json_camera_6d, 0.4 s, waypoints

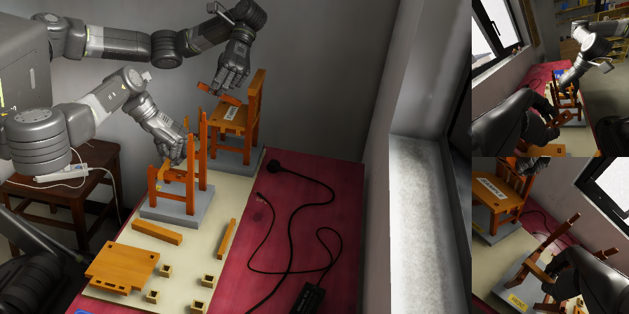R -156 6 1194, -7 81 58, 99 14 -8, 6, tips 14 30 125, 22 52 124, 4 50 125, -10 41 57, -20 38 56. L -55 -174 1260, -48 80 37, -13 -47 87, 13, tips 14 -26 125, 24 -53 124, 5 -53 124, -10 -42 57, -20 -35 60. Base. Camera 841, 5 -82 -57
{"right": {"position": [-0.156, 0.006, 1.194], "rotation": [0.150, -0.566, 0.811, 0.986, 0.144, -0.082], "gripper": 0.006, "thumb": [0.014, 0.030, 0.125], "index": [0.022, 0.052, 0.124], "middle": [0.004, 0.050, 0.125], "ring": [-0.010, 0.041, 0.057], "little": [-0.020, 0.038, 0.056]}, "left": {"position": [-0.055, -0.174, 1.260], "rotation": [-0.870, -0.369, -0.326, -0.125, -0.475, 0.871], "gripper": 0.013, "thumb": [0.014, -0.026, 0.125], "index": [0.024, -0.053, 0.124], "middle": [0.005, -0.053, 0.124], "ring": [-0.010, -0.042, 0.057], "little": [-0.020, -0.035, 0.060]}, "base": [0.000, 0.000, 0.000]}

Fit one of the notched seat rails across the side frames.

{"right": {"position": [-0.158, 0.011, 1.191], "rotation": [0.151, -0.562, 0.813, 0.986, 0.147, -0.081], "gripper": 0.001, "thumb": [0.016, 0.054, 0.117], "index": [0.021, 0.042, 0.120], "middle": [0.005, 0.038, 0.118], "ring": [-0.010, 0.041, 0.057], "little": [-0.019, 0.038, 0.057]}, "left": {"position": [-0.055, -0.174, 1.260], "rotation": [-0.870, -0.368, -0.327, -0.125, -0.476, 0.871], "gripper": 0.000, "thumb": [0.015, -0.043, 0.121], "index": [0.022, -0.045, 0.121], "middle": [0.006, -0.045, 0.120], "ring": [-0.010, -0.042, 0.056], "little": [-0.019, -0.035, 0.060]}, "base": [0.000, 0.000, -0.001]}
